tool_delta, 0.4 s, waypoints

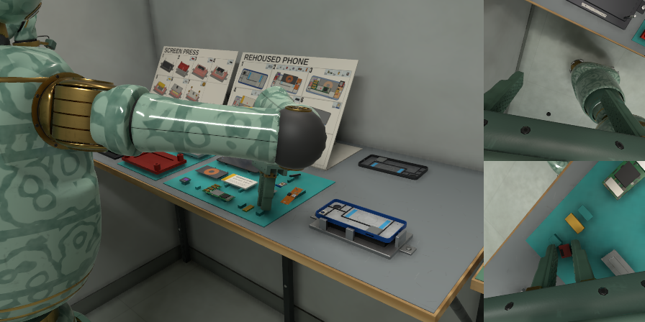R 19 444 827, -18 96 -24, -25 19 95, 21. L -599 251 1197, 0 100 0, 82 0 -57, 110. Base. Camera 463, -3 38 92, 100 7 0

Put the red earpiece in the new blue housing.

R500500500500500500496 L500500500
